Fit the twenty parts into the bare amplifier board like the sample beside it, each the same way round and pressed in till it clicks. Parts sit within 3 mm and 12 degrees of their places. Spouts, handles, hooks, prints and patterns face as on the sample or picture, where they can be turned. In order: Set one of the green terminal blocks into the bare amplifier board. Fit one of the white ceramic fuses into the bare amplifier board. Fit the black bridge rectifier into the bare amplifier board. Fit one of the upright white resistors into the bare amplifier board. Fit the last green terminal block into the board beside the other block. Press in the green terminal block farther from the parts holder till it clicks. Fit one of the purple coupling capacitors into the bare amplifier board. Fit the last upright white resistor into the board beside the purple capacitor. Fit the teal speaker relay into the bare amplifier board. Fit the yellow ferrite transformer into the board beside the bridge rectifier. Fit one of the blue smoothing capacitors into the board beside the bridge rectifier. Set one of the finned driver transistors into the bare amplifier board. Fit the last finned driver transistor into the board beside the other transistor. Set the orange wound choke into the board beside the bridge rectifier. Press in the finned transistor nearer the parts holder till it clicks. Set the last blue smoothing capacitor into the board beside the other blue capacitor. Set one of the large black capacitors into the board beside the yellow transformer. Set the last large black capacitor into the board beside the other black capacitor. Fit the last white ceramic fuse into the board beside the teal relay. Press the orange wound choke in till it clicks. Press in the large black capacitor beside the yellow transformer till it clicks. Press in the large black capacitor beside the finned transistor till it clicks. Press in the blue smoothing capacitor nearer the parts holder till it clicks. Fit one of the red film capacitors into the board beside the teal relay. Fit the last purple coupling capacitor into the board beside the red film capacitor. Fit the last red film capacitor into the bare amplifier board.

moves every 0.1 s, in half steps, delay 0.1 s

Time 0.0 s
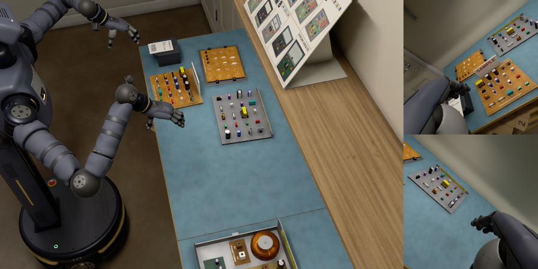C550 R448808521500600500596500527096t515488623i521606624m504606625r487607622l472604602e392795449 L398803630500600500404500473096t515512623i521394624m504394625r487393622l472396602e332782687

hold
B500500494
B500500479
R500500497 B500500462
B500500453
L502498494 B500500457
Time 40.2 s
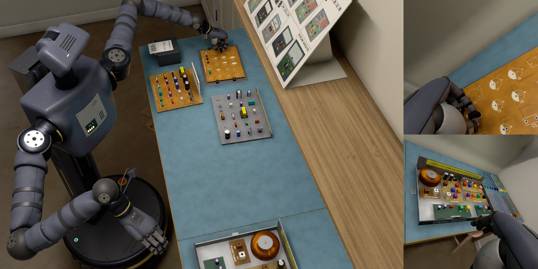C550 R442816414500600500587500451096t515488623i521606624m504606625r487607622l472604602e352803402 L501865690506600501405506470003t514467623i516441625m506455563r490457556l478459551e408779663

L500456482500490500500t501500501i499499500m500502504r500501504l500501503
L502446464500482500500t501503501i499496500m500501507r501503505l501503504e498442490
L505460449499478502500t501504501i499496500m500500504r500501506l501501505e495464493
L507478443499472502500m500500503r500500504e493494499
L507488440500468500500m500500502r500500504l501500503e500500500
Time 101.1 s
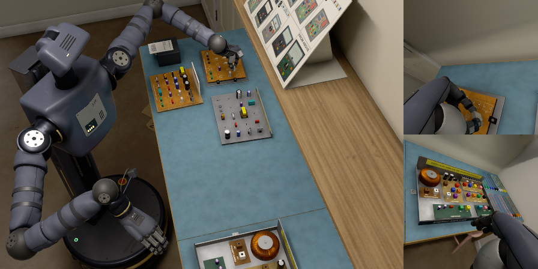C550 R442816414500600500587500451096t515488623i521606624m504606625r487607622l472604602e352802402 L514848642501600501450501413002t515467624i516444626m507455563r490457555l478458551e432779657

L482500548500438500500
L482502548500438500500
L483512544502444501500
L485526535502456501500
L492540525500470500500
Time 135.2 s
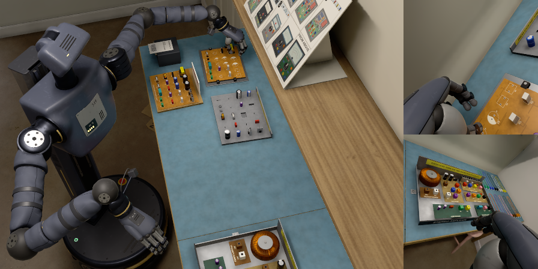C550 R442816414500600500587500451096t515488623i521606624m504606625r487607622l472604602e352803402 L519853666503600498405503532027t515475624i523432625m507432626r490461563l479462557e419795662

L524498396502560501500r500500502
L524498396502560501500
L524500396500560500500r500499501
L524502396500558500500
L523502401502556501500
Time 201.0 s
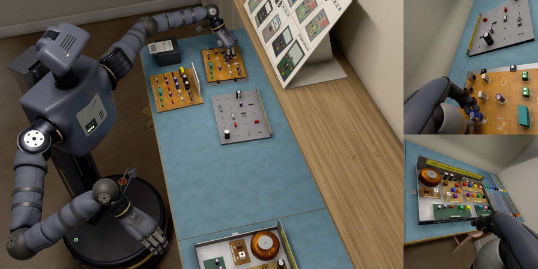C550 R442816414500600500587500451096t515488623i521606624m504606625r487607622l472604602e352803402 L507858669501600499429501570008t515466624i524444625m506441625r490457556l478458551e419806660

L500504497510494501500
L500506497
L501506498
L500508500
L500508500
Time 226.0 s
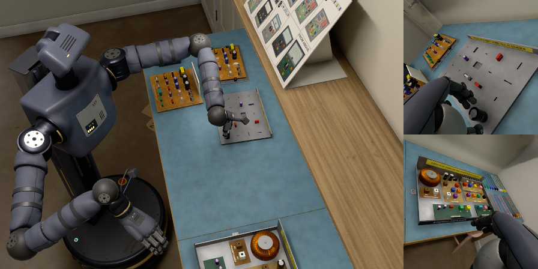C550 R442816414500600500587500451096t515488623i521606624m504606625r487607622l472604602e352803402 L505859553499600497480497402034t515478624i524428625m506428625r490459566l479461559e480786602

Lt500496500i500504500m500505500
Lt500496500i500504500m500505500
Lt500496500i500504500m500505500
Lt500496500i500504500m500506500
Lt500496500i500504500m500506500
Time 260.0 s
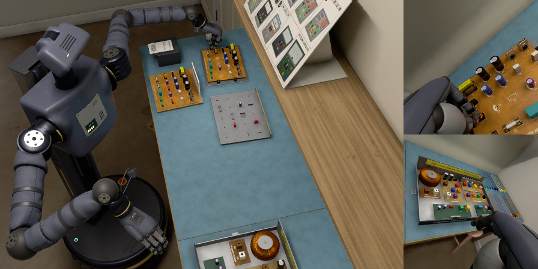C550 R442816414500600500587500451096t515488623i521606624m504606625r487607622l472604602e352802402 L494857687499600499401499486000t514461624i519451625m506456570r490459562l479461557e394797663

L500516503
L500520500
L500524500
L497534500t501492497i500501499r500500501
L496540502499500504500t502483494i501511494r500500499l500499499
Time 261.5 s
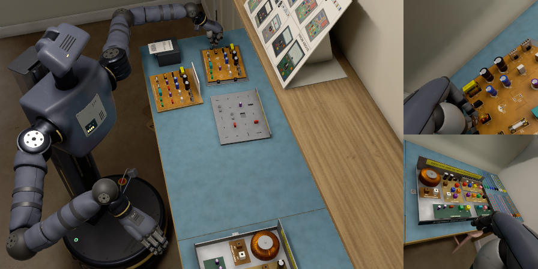C550 R442816414500600500587500451096t515488623i521606624m504606625r487607622l472604602e352803402 L494854688500600500401500487000t511461625i517452624m506456572r490459564l479461558e395796664

Lt504496500m500500501l500500501
Lt504496499i500499500m500500501r500500501l500500501
Lt505487496i502510496m500500497r500500497l501500497
Lt504494498i501504499l501500497
Lt503498500i500498501m500500497
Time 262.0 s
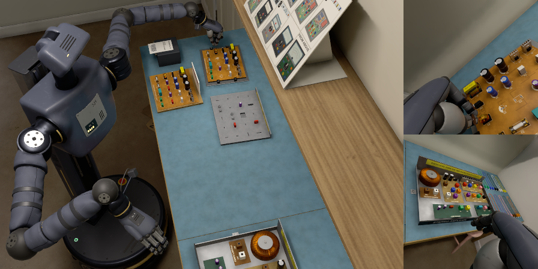C550 R442816414500600500587500451096t515488623i521606624m504606625r487607622l472604602e352802402 L494854688500600500401500487000t512460625i517451625m506456573r490459565l479461558e395796664

Lt503498499m500500501r500500501l500500501
Lt503497499i500499500m500500502r500500502l500500502
Lt503495498i500502499
hold
Lt503498500i500498501
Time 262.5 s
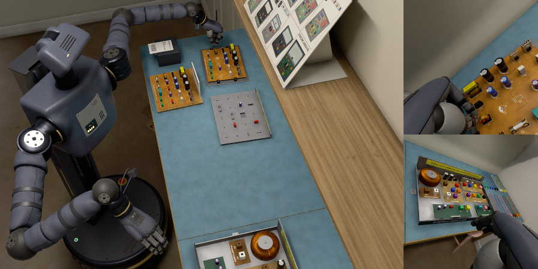C550 R442816414500600500587500451096t515488623i521606624m504606625r487607622l472604602e352802402 L494854688500600500401500487000t512460625i518450625m506456572r490460564l479461558e395796664

Lm500500501r500500501l500500501
Li500497501m500500502
Lt502495498i500501499m500500501
L505498497t502494498i500503499m500500499r500500499l500500499
L515492492t502495498m500500498r500500498
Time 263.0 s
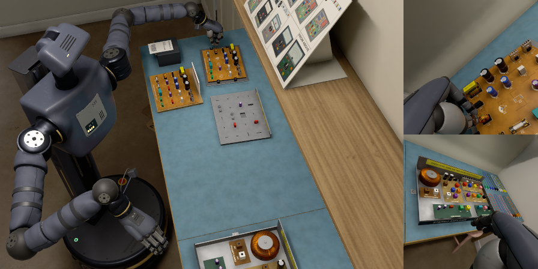C550 R442816414500600500587500451096t515488623i521606624m504606625r487607622l472604602e352802402 L494854688500600500401500487000t513460625i518449626m506456573r490460565l479461559e395796664

L533490484t502498499i500499500m500500499r500500499
L555492471t502497499r500500501
L571496464m500500501l501500501
L575504462e565498496
L566510467
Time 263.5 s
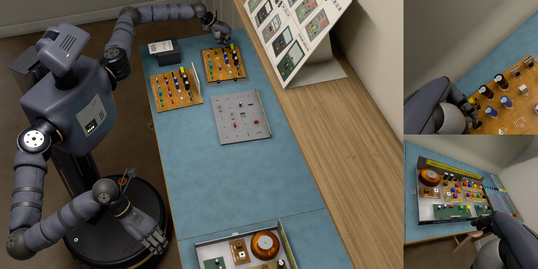C550 R442816414500600500587500451096t515488623i521606624m504606625r487607622l472604602e352802402 L506852682500600500401500487000t512461624i518451625m506456572r490460564l479461558e405794664

L545512478t502497499
L525512487
L508514494
L500516500t502496499
L499512502
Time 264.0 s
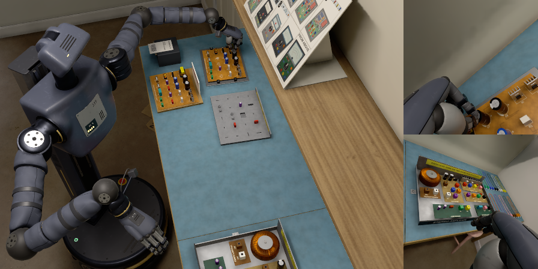C550 R442816414500600500587500451096t515488623i521606624m504606625r487607622l472604602e352803402 L517855676500600500401500487000t513461624i518451625m506456573r490460565l479461559e415794662

L497512503t503490497i501504498
L498514506t503483494i502510495m500500498r500500498l500499498
L498518506t504479492i503514493m500500497r500500497l500500498
L497522503t506463482i505530480m500500497l500500497
L496528505m500500497r500500497l500500498
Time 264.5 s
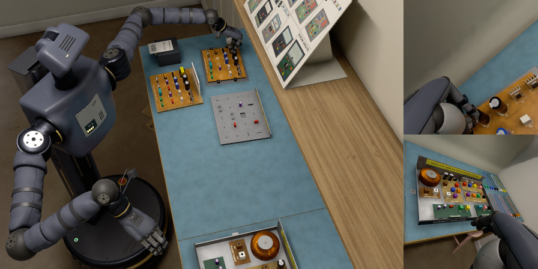C550 R442816414500600500587500451096t515488623i521606624m504606625r487607622l472604602e352802402 L517856677501600499401501487000t512461624i519454624m506456571r490460563l479460557e415794662

L498538506i507528481m500500497r500500497l501499498
L499542507i506524484m500500497l501499498
Lt510473486i502512492m500500497r500500497l500499498
L510530506t510475488m500500497l500500498
L512512508i503512491m500500497r500499497l500500498
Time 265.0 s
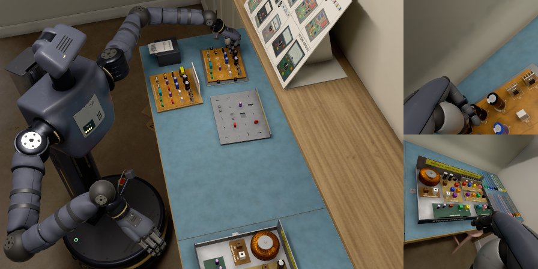C550 R440816413501600501587500451096t515488623i521606624m504606625r487607622l472604602e352802402 L515857677501600500401501486000t508449620i520469616m506456567r490460559l479460554e415794663

R510498506 L510494506i503514490m500500497l500499498
L508480507m500500497
R502498501 L505470504t510477487i503511492r499499499l500499499
L501472498t507509503i498481508m500499497r499499498l500499499
L498480499t506512504i498480508m500501502r499500502l500501502
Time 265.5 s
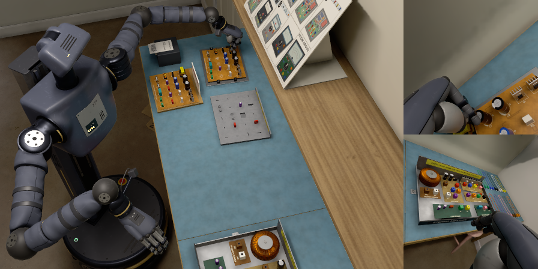C550 R442816414500600500587500451096t515488623i521606624m504606625r487607622l472604602e352803402 L517853677500600500401500487000t508447620i520467618m506455564r490459556l478459551e415793663

Lt506511504m500502506r500501505l501502505
Lt506504501i500491504
R502500501 L499502502m500500503l501500502
R500502500 L500500500t505503501
L500506497i501494502
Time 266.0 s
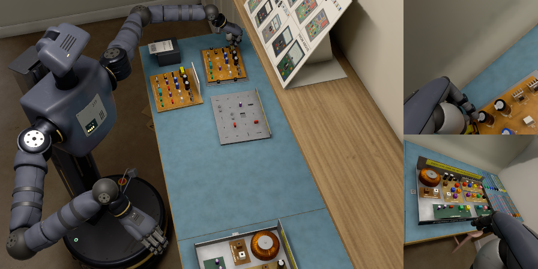C550 R442816414500600500587500451096t515488623i521606624m504606625r487607622l472604602e352802402 L516851677500600500401500487000t509452620i519456623m506456569r490459561l479460555e414793663

L500518494t504504501
L500526494m500500501l500500501
L501524498t504503501e501508498
L500518500m500501500l500501500
L499512502t503503502i501494503m500500499l500500499
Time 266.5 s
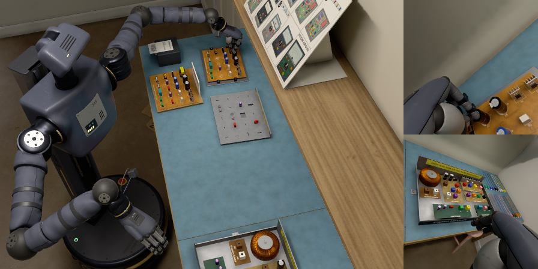C550 R442816414500600500587500451096t515488623i521606624m504606625r487607622l472604602e352802402 L516855677500600500401500487000t509453620i520457623m506456569r490459561l479460556e415794663

L500510503t503503501
L500510506t504499500i501497501
L499516504t505487495i502510495
L499522504t507475488i504520487m500500498r500499498l501500499
L496528505t508475488i505520487m500500497r500499497l501499498
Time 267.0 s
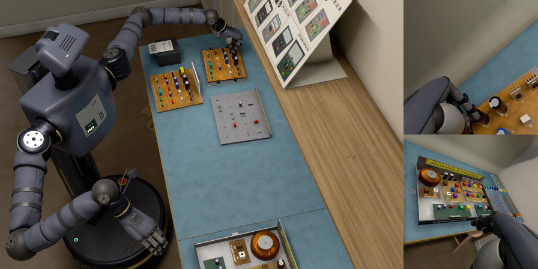C550 R442816414500600500587500451096t515488623i521606624m504606625r487607622l472604602e352802402 L517856677501600500401501487000t509452620i519459621m506456568r490459561l478460555e415794662

L497536503
L499536502t509485493i504511492m500500498r500499497l500499498
L500536503t509486494i503511493m500500498l500499498
L502526504t509487495
L503504503t509487496r500499499l500500499
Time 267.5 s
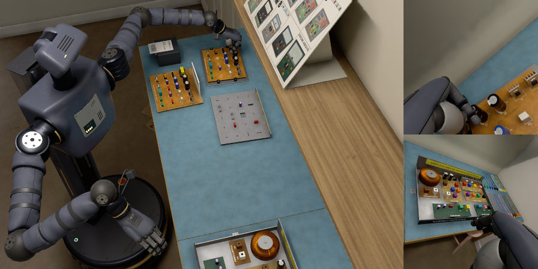C550 R441816413500600501587500451096t515488623i521606624m504606625r487607622l472604602e352802402 L516858677502600500401502486000t509440614i520467617m506453566r490458557l478458552e416794662

L502484501t509488496i503512492m500501499
L502472501t508487493i503511492
L500466500t505513506i498483508r499500499
L498470499t505516506i498480509m500503500r500501503l501501503
L498482499t505513505i499484507m500504502r500502505l501502505
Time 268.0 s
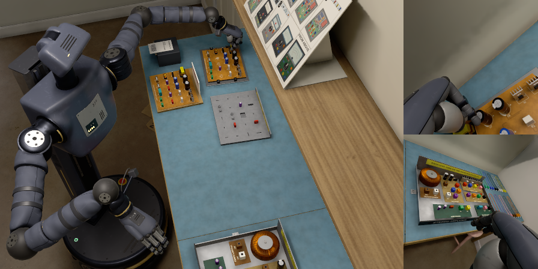C550 R442816414500600500587500451096t515488623i521606624m504606625r487607622l472604602e352803402 L517853677500600500401500487000t508444618i520466619m506452567r490457556l478458551e415793663

Lt505510503i500488504m500503505r500502506l501502505
Lt505507502i500491503r500501505l500501504
L500500500t505505502m500501503
R498500499 Li501494502m500500501r500500501
Lt504503501i501494502m500500499r500500499l501500499
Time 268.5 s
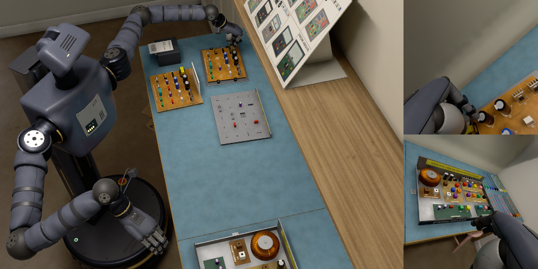C550 R442816414500600500587500451096t515488623i521606624m504606625r487607622l472604602e352802402 L516851677500600500401500487000t509453620i519457623m506456571r490459563l478461557e414793663

hold
Lt503503501m500500498
Li501494502r500500499
L500510497m500500498r500500499l500499499
L500522494r500499499
L498526496i501493503r500499499
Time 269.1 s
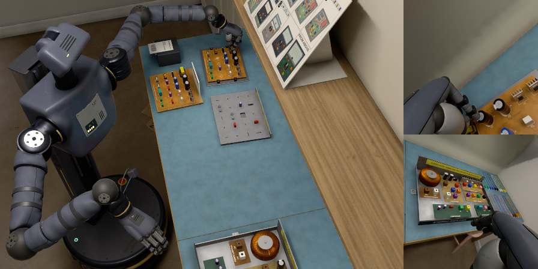C550 R442816414500600500587500451096t515488623i521606624m504606625r487607622l472604602e352802402 L516852677500600500401500487000t509453620i520458623m506456569r490459562l479460556e415793663

L498524499t502503501e498508499
L500516500
L500510503i501495502
L499510504
L500512506
